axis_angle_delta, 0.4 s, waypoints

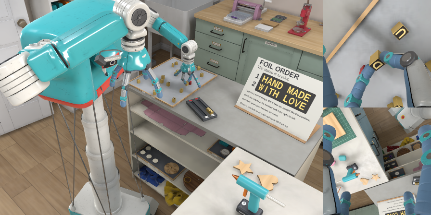R 380 -300 524, 0 0 -100, 0 100 0, 126, tips 0 -73 123, 72 0 123, 0 72 123, -72 0 123. L 304 505 56, 1 -1 -100, -37 -93 0, 15, tips 0 14 123, 90 0 114, 0 -14 123, -90 0 114. Base. Camera 699 -923 990, -29 74 -61, 93 36 1

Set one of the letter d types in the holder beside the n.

right ring: 0.0 0.0 0.0
left position: 2.3 -2.2 2.6; rotation: 0.00 0.00 1.00 23.3; gripper: 0.1; thumb: 0.0 -0.4 -0.1; index: 0.0 0.0 0.0; middle: 0.0 0.4 -0.2; ring: -0.2 0.0 -0.2
